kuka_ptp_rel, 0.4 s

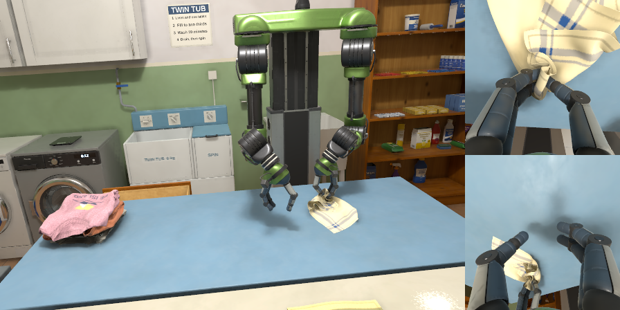R joints 10 2 116 41 -95 129, 489 -209 942, 1 10 -100, -59 -80 -8, 45, tips 0 -31 145, 12 31 146, -12 30 147. L joints -31 -16 124 34 -85 124, 313 13 883, 0 0 -100, 0 -100 0, 0, tips 0 7 145, 12 -6 146, -12 -6 147. Torso joints 668. Base. Camera 1482 -430 1458, -95 7 -31, 9 99 -6

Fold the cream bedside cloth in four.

L: PTP_REL {A1 -0.33, A2 -0.24, A3 0.48, A4 -0.13, A5 -0.02, A6 0.39}
L: SET_thumb({thumb_x 0.0, thumb_y 35.9, thumb_z 15.7})
L: SET_index({index_x 0.0, index_y -32.5, index_z 10.8})
L: SET_middle({middle_x 0.0, middle_y -33.0, middle_z 10.3})
